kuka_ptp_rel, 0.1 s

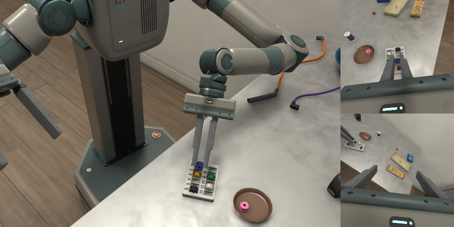R joints 4 64 44 135 -97 88 -8, 485 -461 258, 80 23 -55, 47 -81 35, 128. L joints 66 20 -73 121 -138 74 45, 581 -112 56, 47 -55 -68, -76 -65 0, 17. Torso joints 642. Camera 973 -506 724, -59 44 -68, 60 80 1

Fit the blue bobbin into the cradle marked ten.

L: PTP_REL {A1 1.51, A2 -0.97, A3 -0.02, A4 -3.09, A5 3.08, A6 0.78, A7 -1.86}
L: GRIP(13.7)
